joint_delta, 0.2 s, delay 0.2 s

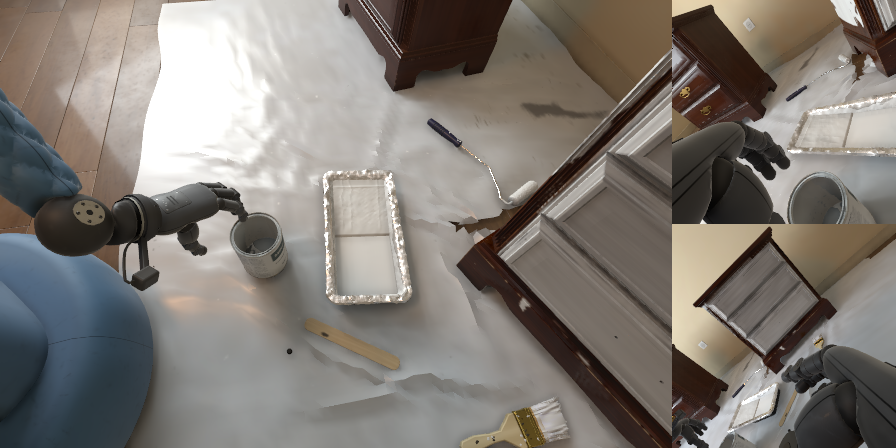R joints 52 44 -81 82 -16 39 131, 432 -79 370, -55 81 -20, 84 53 -13, 96, tips 17 -13 122, 29 106 123, 6 107 125, -18 107 121. L joints -21 20 -4 106 142 69 -60, 238 451 252, 1 15 -99, -11 -98 -15, 71, tips 17 -2 123, 28 -90 124, 6 -91 125, -16 -91 121. Torso joints 8. Camera 552 329 761, -26 43 -87, 83 56 3

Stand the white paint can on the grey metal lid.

done
